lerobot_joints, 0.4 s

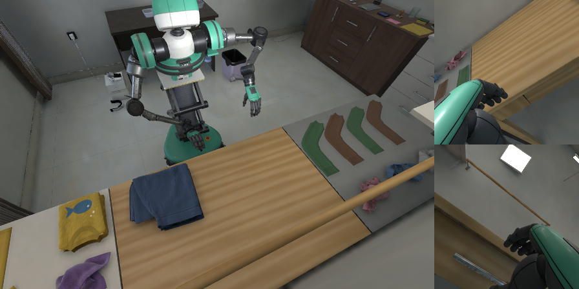R joints 43 31 -96 90 -69 -82 122, 505 -64 754, 89 2 -45, 45 0 89, 66, tips 15 6 125, 21 88 126, 4 88 126, -12 87 122, -27 89 109. L joints 55 84 -57 132 50 -56 59, 463 257 907, 7 -10 -99, -100 0 -7, 88, tips 15 5 125, 21 -98 126, 3 -98 126, -12 -99 122, -27 -95 107. Torso joints 230. Base. Camera 1197 -286 1738, -55 26 -80, 41 91 1
{"right_j1.pos": 43.2, "right_j2.pos": 31.1, "right_j3.pos": -95.9, "right_j4.pos": 89.9, "right_j5.pos": -69.2, "right_j6.pos": -81.8, "right_j7.pos": 121.7, "right_grip.pos": 69, "right_thumb_x.pos": 15.2, "right_thumb_y.pos": 6.5, "right_thumb_z.pos": 124.9, "right_index_x.pos": 21.2, "right_index_y.pos": 87.8, "right_index_z.pos": 125.9, "right_middle_x.pos": 4.1, "right_middle_y.pos": 87.7, "right_middle_z.pos": 126.0, "right_ring_x.pos": -12.4, "right_ring_y.pos": 87.4, "right_ring_z.pos": 121.7, "right_little_x.pos": -27.2, "right_little_y.pos": 88.9, "right_little_z.pos": 109.3, "left_j1.pos": 55.3, "left_j2.pos": 84.4, "left_j3.pos": -57.1, "left_j4.pos": 132.0, "left_j5.pos": 49.7, "left_j6.pos": -55.7, "left_j7.pos": 59.5, "left_grip.pos": 92, "left_thumb_x.pos": 14.6, "left_thumb_y.pos": 5.0, "left_thumb_z.pos": 124.6, "left_index_x.pos": 20.8, "left_index_y.pos": -98.3, "left_index_z.pos": 125.8, "left_middle_x.pos": 3.5, "left_middle_y.pos": -98.3, "left_middle_z.pos": 125.5, "left_ring_x.pos": -12.4, "left_ring_y.pos": -99.0, "left_ring_z.pos": 122.1, "left_little_x.pos": -27.3, "left_little_y.pos": -94.8, "left_little_z.pos": 107.0, "t1.pos": 230.1, "forward.pos": 0.0, "left.pos": 0.0, "turn_left.pos": 0.0}

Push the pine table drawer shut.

{"right_j1.pos": 44.5, "right_j2.pos": 44.8, "right_j3.pos": -92.0, "right_j4.pos": 114.2, "right_j5.pos": -54.5, "right_j6.pos": -76.8, "right_j7.pos": 108.4, "right_grip.pos": 100, "right_thumb_x.pos": 15.2, "right_thumb_y.pos": -12.6, "right_thumb_z.pos": 122.8, "right_index_x.pos": 21.2, "right_index_y.pos": 101.8, "right_index_z.pos": 124.9, "right_middle_x.pos": 4.1, "right_middle_y.pos": 105.7, "right_middle_z.pos": 125.0, "right_ring_x.pos": -12.4, "right_ring_y.pos": 106.4, "right_ring_z.pos": 121.7, "right_little_x.pos": -28.0, "right_little_y.pos": 103.2, "right_little_z.pos": 102.4, "left_j1.pos": 55.3, "left_j2.pos": 84.4, "left_j3.pos": -57.1, "left_j4.pos": 132.0, "left_j5.pos": 49.7, "left_j6.pos": -55.7, "left_j7.pos": 59.5, "left_grip.pos": 100, "left_thumb_x.pos": 14.7, "left_thumb_y.pos": 12.3, "left_thumb_z.pos": 123.0, "left_index_x.pos": 20.8, "left_index_y.pos": -106.3, "left_index_z.pos": 123.8, "left_middle_x.pos": 3.5, "left_middle_y.pos": -106.0, "left_middle_z.pos": 124.8, "left_ring_x.pos": -12.4, "left_ring_y.pos": -107.0, "left_ring_z.pos": 121.1, "left_little_x.pos": -28.3, "left_little_y.pos": -103.8, "left_little_z.pos": 103.0, "t1.pos": 230.1, "forward.pos": 0.3, "left.pos": 0.1, "turn_left.pos": 0.0}
